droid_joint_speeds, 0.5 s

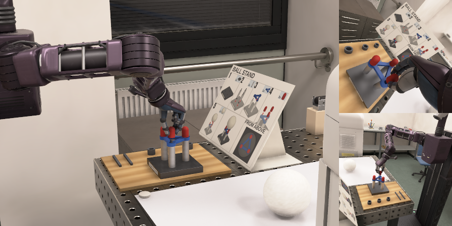R joints 100 37 -118 116 48 -52 79, 497 -54 149, 0 0 -100, 94 34 0, 15, tips 13 25 104, 20 54 105, 5 53 106, -8 36 47, -18 35 42. Torso joints 689. Base. Camera 38 -1380 596, 31 91 -27, 94 -33 -3

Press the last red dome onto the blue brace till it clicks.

[-0.05, 0.00, 0.00, -0.01, -0.05, 0.01, 0.02, 0.99, 0.000, 0.000, 0.000, 0.000, 0.000, 0.000, 0.000, 0.000, 0.000, 0.000, 0.000, 0.000, 0.000, 0.000, 0.000, 0.000, 0.000, 0.000, 0.000]
